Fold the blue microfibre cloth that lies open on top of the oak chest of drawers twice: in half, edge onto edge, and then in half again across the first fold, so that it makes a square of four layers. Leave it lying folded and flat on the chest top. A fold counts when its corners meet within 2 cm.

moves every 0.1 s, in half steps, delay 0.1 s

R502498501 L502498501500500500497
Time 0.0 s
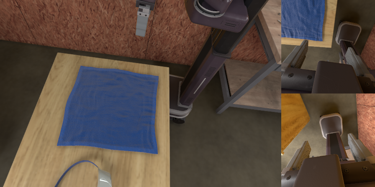C559 R521600478501600501517499598094e574506502 L515598373501600500518500598094e564505407

L507506486500496502500
L511516462499488502494
L519528434497480505500
L524538412498474507494
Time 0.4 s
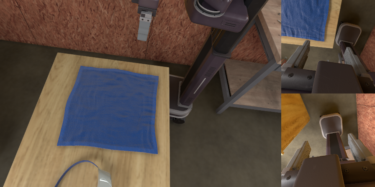C559 R521600478501600501517499598094e574506502 L516600367499600500512500599086e563506405

L525542401498470507500
L525544399496470507494
L525544401496470507500
L527544401496470507495
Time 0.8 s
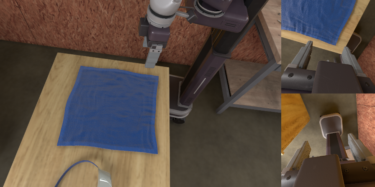C559 R521600478501600501517499598094e574506502 L520610347494600499491501600074e560511393

L527542399498470509500
R503500503 L527542399498470509494
L527544399498470509500
L527544399498470509495
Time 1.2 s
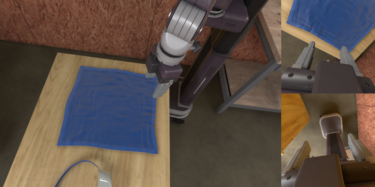C559 R521601478501600501517499598094e574506502 L525619325489599497470500595063e559519378

L525544399498470509500
L525542399498470509494
L525542399498468509500
L525542399498470509497
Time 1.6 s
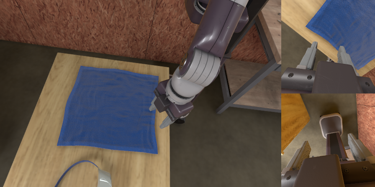C559 R521601478501600501517499598094e574506502 L530629304484599495450497587052e560532363

L524536412500474508500
L520530429500478508500
L512516456499486504500
L504506483499494502500
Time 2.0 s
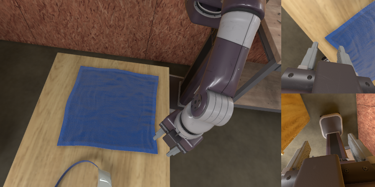C559 R521601478501600501517499598094e574506502 L534637287480598493436493577049e563548352

hold
hold
hold
hold
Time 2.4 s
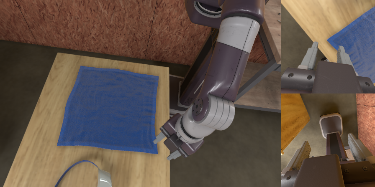C559 R521601478501600501517499598094e574506502 L534637286480598492435493576049e564550350

L502498501
hold
L503496503
hold
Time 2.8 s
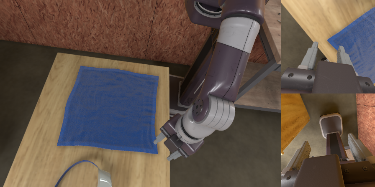C559 R521601478501600501517499598094e574506502 L534637285480598492435493576049e564550350

hold
hold
L495514505501500498497
L489532507505500495500
L487542507505500495500
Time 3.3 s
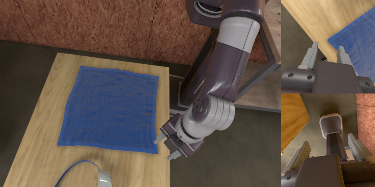C559 R521601478501600501517499598094e574506502 L534638286481598493435493576046e563551350

L489546507503500495500
L494548508503500495500
L497546505
L500538502
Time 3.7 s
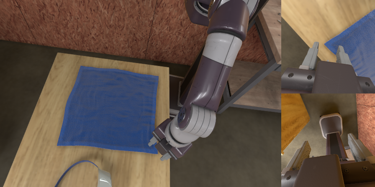C559 R521601478501600501517499598094e574506502 L532648287485599496435493576046e560559348

L500530502
L502516501
L500504502
hold
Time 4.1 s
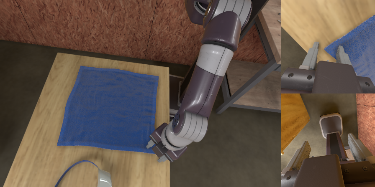C559 R521601478501600501517499598094e574506502 L531654287485599496435493576046e560564347

hold
L500504502
L500508502
hold
hold
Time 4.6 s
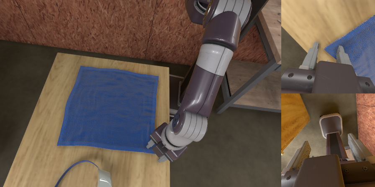C559 R521601478501600501517499598094e574506502 L531654287485599496435494576045e560565347

hold
L498504507499500506500
L494502510498500509489
L491502513499500506500
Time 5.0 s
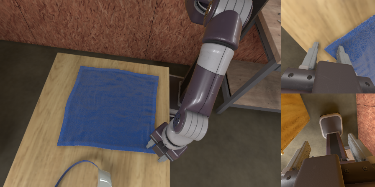C559 R521601478501600501517499599094e574506502 L531654287483598494435493576046e560564347

L489502515501500504488
L488502517502500501500
L489502515502500500490
L491504515
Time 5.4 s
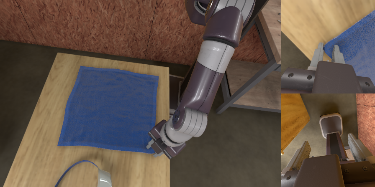C559 R521601478501600501517499598094e574506502 L529654289481598495435492576015e560561348

L493504512500500502493
L497504511500500502493
L499504506500500500495
hold
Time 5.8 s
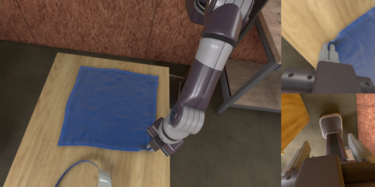C559 R521601478501600501517499598094e574506502 L528654290481598494435492576003e559560349

hold
L493486514501500498500
R500498502 L483466525503500495500
L473452533502502491500
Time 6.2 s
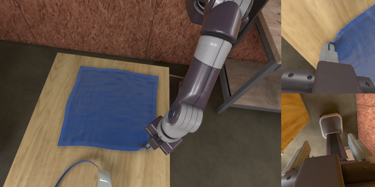C559 R521601478501600501517499598094e574506502 L527653292482598495435492575003e558559349

L465452542502506489500
L456460548501512487500
L451468551501518485500
L444474559501526485500
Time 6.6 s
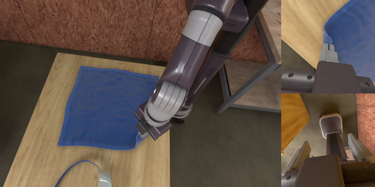C559 R521600478501600501517499598094e574506502 L519644300490599496439497579003e552551355

L440480566499532486500
L441488570497534488500
L444496575495534489500
L452500580492534492500
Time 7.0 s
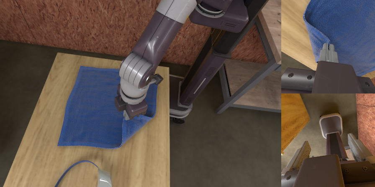C559 R521600478501600501517499598094e574506502 L508641312498600496456503590003e543546363

L463500583490536494500
L486500586491540496500
L509500586491544498500
L525500586491550498500
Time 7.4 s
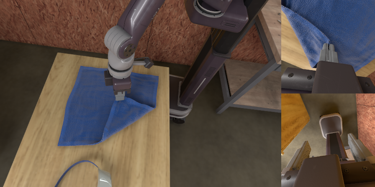C559 R520601478501600501517499598094e574506502 L500642331501599488485512598002e537539373

L533500583490552500500
L541500576490550500500
L551498572492550502500
Re502500500 L558498562493550504500e530460521
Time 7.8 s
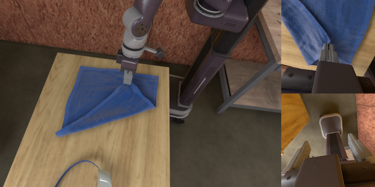C559 R521600478501600501517499598094e574506502 L507642348495598481522520596002e540529384

L566498550493552506500e538466513
Re502502501 L567500537493552506500e551484516
L564504526490550502500
L560510516487548499500
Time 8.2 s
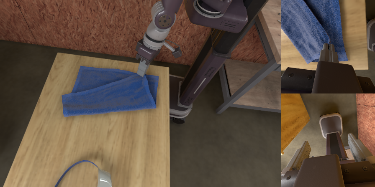C559 R521600478501600501517499598094e574507502 L520642357483596480554526580002e549523388

L552512510486540495500
L532510506491524496500
L513504503
L502500501500502498500
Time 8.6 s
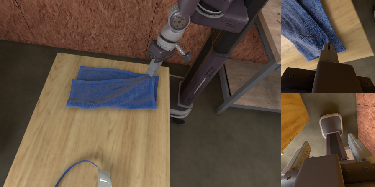C559 R521600478501600501517499598094e574507502 L528644359479595477572531562002e560526394

hold
hold
hold
hold
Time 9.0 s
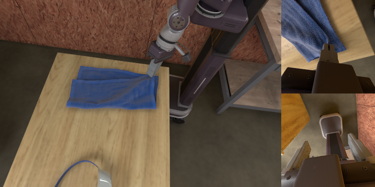C559 R521600478501600501517499598094e574507502 L528644358480595477572530562002e560526394

L505496503
hold
hold
hold
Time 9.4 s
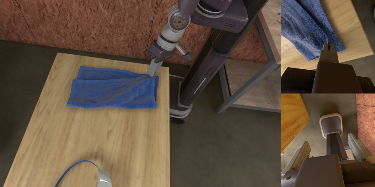C559 R521600478501600501517499598094e574507502 L529644359480595477572530562002e560526394

hold
L516502508
L528510514
L529520516498500499500
L522526513
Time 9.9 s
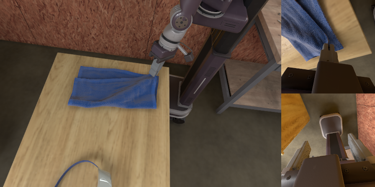C559 R521600478501600501517499598094e574507502 L531645360480595477572530562002e562527396

L513528511
L508524508500500500520
L509512510
L514498513
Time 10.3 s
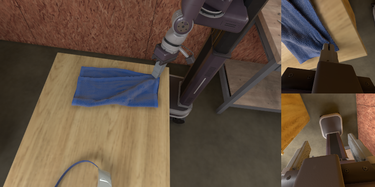C559 R521600478501600501517499598094e574507502 L534651362480595476572530562013e565533398

hold
hold
L502498501
hold
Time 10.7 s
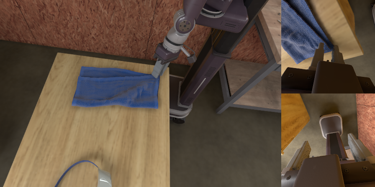C559 R521600478501600501517499598094e574507502 L536651363480595476572530562022e566533400

hold
hold
hold
hold
hold
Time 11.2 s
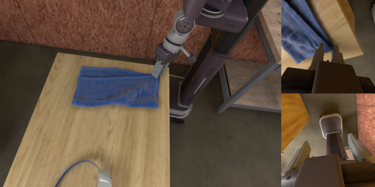C559 R521600478501600501517499598094e574507502 L536651363480595476572530562022e566533400

L500498502
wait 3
L511484510
L516470515500498500500
L503454512502492501500
L480444503505484505504
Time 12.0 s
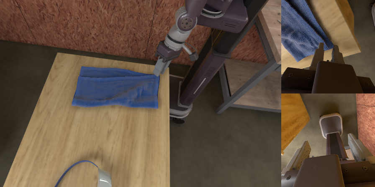C559 R521600478501600501517499598094e574507502 L537649364480595476572530562022e568530401

L447450494513470509500
L417464487517456512503
L401478483515448511500e424482465
Re496496499 L397484484513444509504e435500485
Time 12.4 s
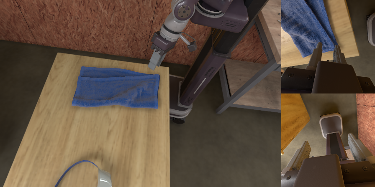C559 R521600478500600501517499598094e574507502 L528638364480596479556529578030e559519396

L398484488510444508500
L401488489508444506503
L400490487508444506500
L400496485508444508504
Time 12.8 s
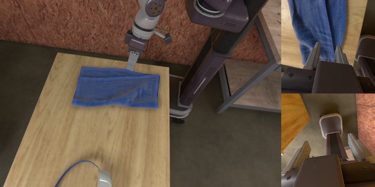C559 R521601478501600501517499598094e574506502 L506635360484596479518524595037e547522395

L399500483509444510500
L399502483509444510503
L400504485509444510500
L400508485507444511503
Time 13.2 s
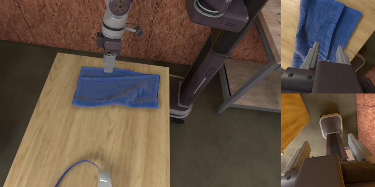C559 R521601478501600501517499598094e574506502 L485635356488597479477518596044e535530393

L404512484507444511500
L408516485507448511500
L421516486504454509500
L436516489502464508500
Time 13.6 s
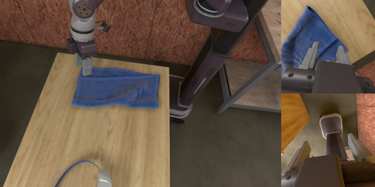C559 R521601478501600501517499598094e574506502 L464638353491598480440511579047e522545391

L464508494501478506500
L489502498501492504503
hold
hold
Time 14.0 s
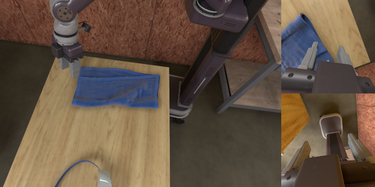C559 R520601478501600501517499598094e574506502 L454640351492598480427508568049e517555390

hold
hold
hold
hold
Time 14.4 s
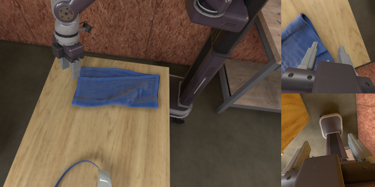C559 R521600478501600501517499598094e574506502 L455640351491598480427507568050e517555390

L518510508504500493497
L534524514511500487495
L534536514511500487500
L525542508508500492500
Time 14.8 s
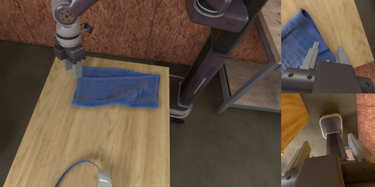C559 R521600478501600501517499598094e574506502 L458643353496599484427508568045e517556389

L514542505505500495500
L507532502
L506518501
L509506496500500500490
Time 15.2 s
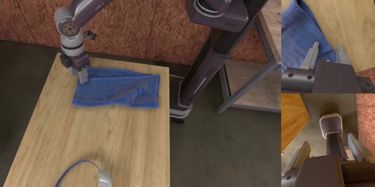C559 R521601478501600501517499598094e574506502 L461652353500599488428509568045e516562388

L513498493
L513498493500500500490
L511498493
L511498493498500500490
